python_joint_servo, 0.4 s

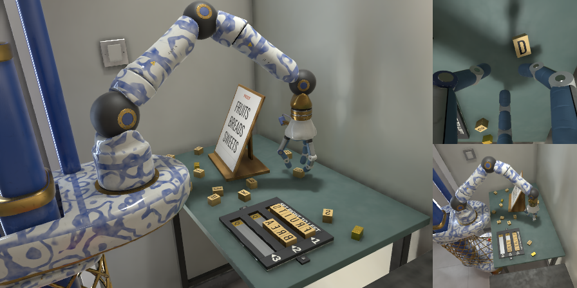R joints -19 51 -38 92 39 51 -4, 565 -58 66, -1 2 -100, 86 -51 -2, 44, tips 0 -31 146, 26 15 146, -26 15 146. Torso joints 530. Base. Camera -68 -804 523, 40 84 -36, 89 -46 -8
arm.servo_j([-0.323, 0.886, -0.660, 1.611, 0.686, 0.898, -0.069])
arm.gripper.move(0.044)
arm.move_thumb(0.000, -0.031, 0.146)
arm.move_index(0.026, 0.015, 0.146)
arm.move_middle(-0.026, 0.015, 0.146)
torso.move(0.530)
base.move(0.000, 0.000, 0.000)

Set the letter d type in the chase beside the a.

arm.servo_j([-0.394, 0.995, -0.695, 1.443, 0.711, 0.966, 0.252])
arm.move_middle(-0.027, 0.015, 0.147)
